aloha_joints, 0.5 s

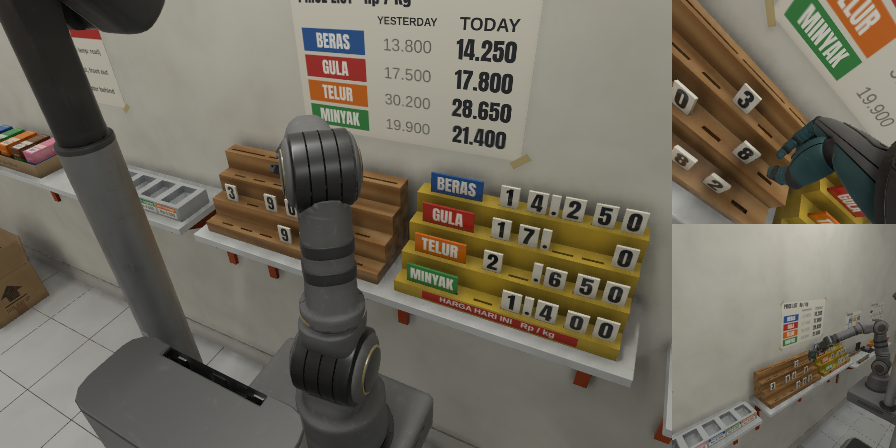R joints -6 7 35 112 -50 42 76, 448 229 1025, 6 -1 -100, 100 -6 6, 6, tips 12 26 104, 13 53 106, 6 37 62. Torso joints 542. Base. Camera -283 -259 1585, 67 46 -57, 51 -86 -9
[-0.110, 0.120, 0.611, 1.953, -0.871, 0.734, 1.326, 0.08, 0.012, 0.026, 0.104, 0.013, 0.053, 0.106, 0.006, 0.037, 0.062, 0.542, 0.000, 0.000, 0.000]

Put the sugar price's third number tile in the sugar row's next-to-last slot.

[-0.187, 0.307, 0.583, 1.852, -1.047, 0.752, 1.469, 0.08, 0.012, 0.026, 0.104, 0.012, 0.053, 0.106, 0.006, 0.037, 0.062, 0.542, 0.000, 0.000, 0.000]
